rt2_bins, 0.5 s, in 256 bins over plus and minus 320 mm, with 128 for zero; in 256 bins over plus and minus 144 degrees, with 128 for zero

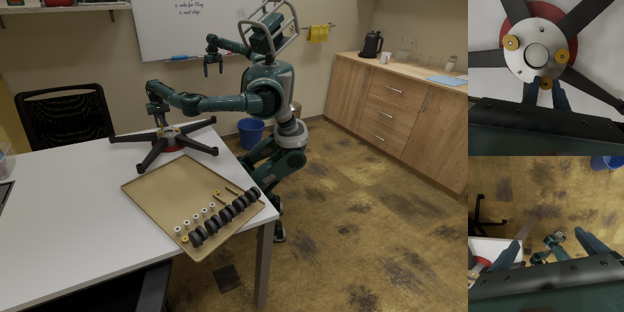R 368 -401 232, 1 0 -100, -70 -72 -1, 110. L 585 92 102, 0 0 -100, 88 48 0, 25. Base. Camera 84 1297 733, 8 -83 -56, -100 -9 -1

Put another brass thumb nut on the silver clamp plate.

0 128 128 128 128 128 128 0 128 128 126 128 128 128 209 128 128 128
